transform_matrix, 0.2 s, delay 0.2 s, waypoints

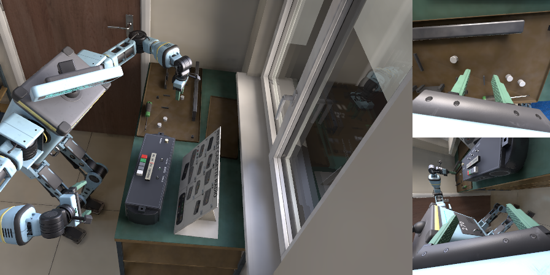R 394 -327 232, -5 85 -52, 37 -47 -80, 108. L 426 495 111, -1 -1 -100, 6 -100 1, 48. Base. Camera 939 -900 1461, -15 65 -75, 92 36 13
right matrix: 0.928 0.369 -0.048 0.394 0.231 -0.469 0.852 -0.327 0.292 -0.802 -0.521 0.232; gripper: 0.108
left matrix: 0.998 0.059 -0.009 0.426 0.059 -0.998 -0.009 0.495 -0.010 0.009 -1.000 0.111; gripper: 0.048
base: 0.000 0.000 0.000

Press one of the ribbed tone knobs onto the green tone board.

right matrix: 0.928 0.369 -0.049 0.393 0.231 -0.470 0.852 -0.326 0.291 -0.802 -0.521 0.232
left matrix: 0.984 0.180 -0.005 0.420 0.180 -0.984 -0.002 0.568 -0.005 0.001 -1.000 0.091; gripper: 0.051
